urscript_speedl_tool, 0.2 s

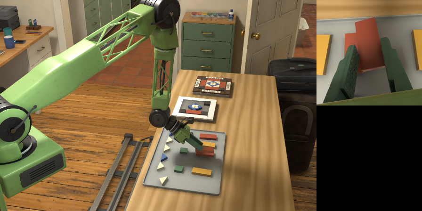R 185 1001 1392, 78 61 -17, -9 -16 -98, 33. Base. Camera 1886, -1 49 87, 100 1 0

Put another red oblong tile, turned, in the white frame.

speedl(in_tool([0.084, -0.165, -0.050, -0.11, -0.43, -0.60]), a=5)
rq_move(183)
set_base([0.000, 0.000, 0.00])
